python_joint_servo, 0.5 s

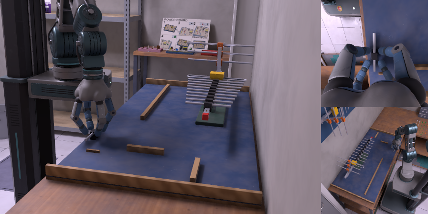R joints 75 -24 16 128 0 36 -5, 294 -396 47, 0 0 -100, 69 -72 0, 37, tips 0 -28 158, 28 0 158, 0 28 158, -28 0 158. Torso joints 585. Base. Camera 696 -1388 445, -18 94 -29, 98 20 3
arm.servo_j([1.309, -0.420, 0.275, 2.237, -0.001, 0.632, -0.084])
arm.gripper.move(0.037)
arm.move_thumb(0.000, -0.028, 0.158)
arm.move_index(0.028, 0.000, 0.158)
arm.move_middle(0.000, 0.028, 0.158)
arm.move_ring(-0.028, 0.000, 0.158)
torso.move(0.585)
base.move(0.000, 0.000, 0.000)

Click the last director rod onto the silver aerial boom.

arm.servo_j([1.308, -0.418, 0.291, 2.240, 0.000, 0.612, -0.085])
arm.gripper.move(0.025)
arm.move_thumb(0.000, -0.021, 0.158)
arm.move_index(0.023, 0.000, 0.158)
arm.move_middle(0.000, 0.022, 0.158)
arm.move_ring(-0.023, 0.000, 0.158)
